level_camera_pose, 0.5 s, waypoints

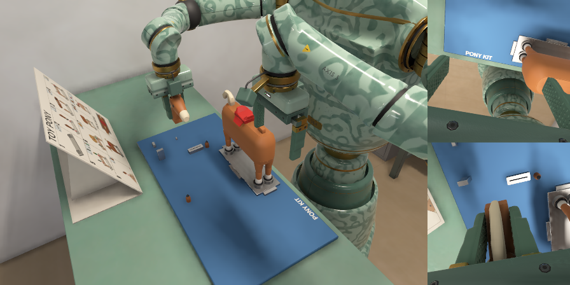R -145 481 713, 0 100 0, 88 0 47, 26. L 93 406 490, 0 100 0, -46 0 89, 110. Base. Camera 657, -5 64 76, 100 8 0
R464620428500600500588500547026 L523602372500600500454500589110 B500500500

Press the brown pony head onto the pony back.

R488609414501600500588499548016 L530601349499600499454500589110
